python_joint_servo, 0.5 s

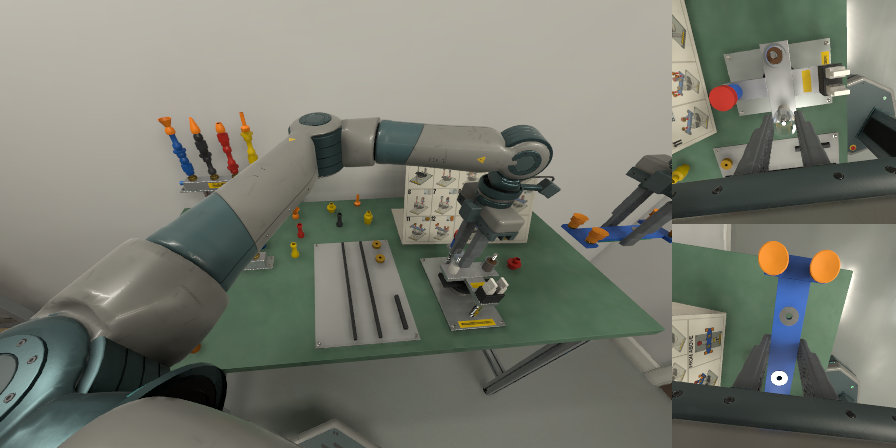R joints 95 36 -83 54 87 -100 -101, 767 -388 197, 0 0 -100, -86 -50 0, 37. L joints 94 6 -88 88 -86 93 23, 583 -75 151, 0 0 -100, -86 -51 0, 31. Torso joints 697. Base. Head 26 42. Camera 133 34 579, 66 33 -67, 44 -90 0
right.servo_j([1.661, 0.620, -1.446, 0.946, 1.524, -1.750, -1.771])
right.gripper.move(0.037)
left.servo_j([1.642, 0.112, -1.530, 1.542, -1.504, 1.620, 0.398])
left.gripper.move(0.031)
torso.move(0.697)
base.move(0.000, 0.000, 0.000)
head.move(0.453, 0.733)

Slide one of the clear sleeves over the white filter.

right.servo_j([1.662, 0.620, -1.445, 0.947, 1.524, -1.752, -1.771])
right.gripper.move(0.026)
left.servo_j([1.628, 0.113, -1.540, 1.545, -1.517, 1.609, 0.399])
left.gripper.move(0.025)
